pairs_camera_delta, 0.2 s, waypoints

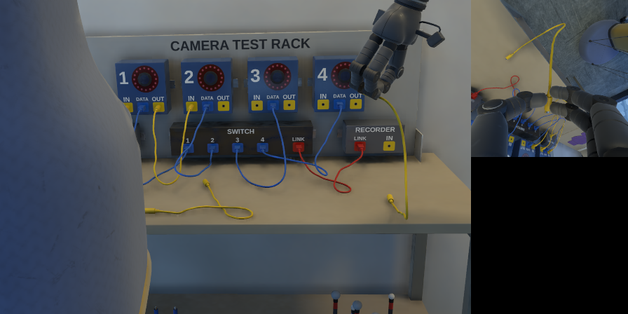R 262 -123 1075, -30 86 41, -66 12 -74, 3, tips 0 -15 160, 15 9 160, -15 12 162. Camera 1294, -3 -95 -30

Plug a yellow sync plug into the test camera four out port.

position x=+6 y=-4 z=-5 rotation rx=-0.4 ry=+0.9 rz=+0.5 grip=-3 thumb thumb_x=+0 thumb_y=+20 thumb_z=-13 index index_x=+0 index_y=-14 index_z=-9 middle middle_x=+0 middle_y=-18 middle_z=-11
